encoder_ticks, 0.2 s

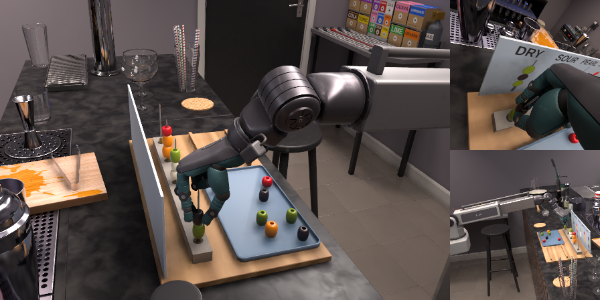R joints 13 95 222 -22 -64 50, 829 -223 84, 12 8 -99, 56 -83 0, 11, tips 15 34 122, 24 60 122, 6 60 123, -8 29 66, -17 31 59. Torso joints 699. Base. Camera 1088 220 471, -50 -73 -47, -84 55 4
2195,3129,222,1803,1323,2616,11,15,34,122,24,60,122,6,60,123,-8,29,66,-17,31,59,699,0,0,2048

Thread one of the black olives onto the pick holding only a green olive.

2194,3130,222,1803,1323,2616,0,16,37,121,24,58,122,6,58,123,-8,29,65,-16,31,60,699,0,0,2048
